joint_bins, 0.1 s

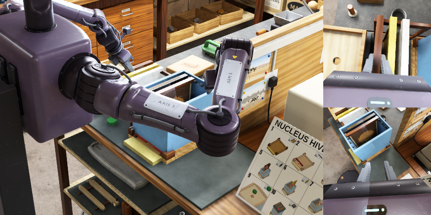R joints 72 68 -62 109 -65 11 -107, 531 -187 370, 32 56 -76, 87 -50 0, 35. L joints 95 61 -121 87 -35 -11 -64, 617 378 184, 52 1 -86, 2 -100 1, 19. Torso joints 934. Base. Camera -483 -1093 1148, 56 64 -53, 76 -65 2

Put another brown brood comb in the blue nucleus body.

128 128 128 128 128 128 128 81 129 129 129 129 126 128 128 1 128 128 128 128
